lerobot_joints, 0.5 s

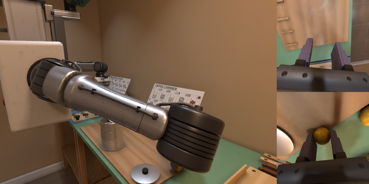R joints 63 66 -89 112 70 -73 -11, 422 -349 901, -1 -1 -100, 87 -49 -1, 32. L joints 89 70 -89 128 103 -78 -50, 379 264 1100, -9 -29 -95, -95 30 0, 42. Torso joints 490. Base. Camera -31 -741 1331, 55 81 -21, 82 -57 -3
{"right_j1.pos": 62.6, "right_j2.pos": 65.6, "right_j3.pos": -89.3, "right_j4.pos": 112.0, "right_j5.pos": 69.9, "right_j6.pos": -72.8, "right_j7.pos": -11.4, "right_grip.pos": 34, "left_j1.pos": 89.0, "left_j2.pos": 69.9, "left_j3.pos": -89.5, "left_j4.pos": 128.4, "left_j5.pos": 103.2, "left_j6.pos": -78.3, "left_j7.pos": -50.5, "left_grip.pos": 45, "t1.pos": 490.1, "forward.pos": 0.0, "left.pos": 0.0, "turn_left.pos": 0.0}

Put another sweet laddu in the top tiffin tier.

{"right_j1.pos": 71.1, "right_j2.pos": 60.1, "right_j3.pos": -86.9, "right_j4.pos": 122.0, "right_j5.pos": 74.7, "right_j6.pos": -84.4, "right_j7.pos": -10.6, "right_grip.pos": 32, "left_j1.pos": 88.9, "left_j2.pos": 69.9, "left_j3.pos": -89.5, "left_j4.pos": 128.4, "left_j5.pos": 103.2, "left_j6.pos": -78.3, "left_j7.pos": -50.5, "left_grip.pos": 45, "t1.pos": 490.6, "forward.pos": 0.0, "left.pos": -0.1, "turn_left.pos": 0.0}
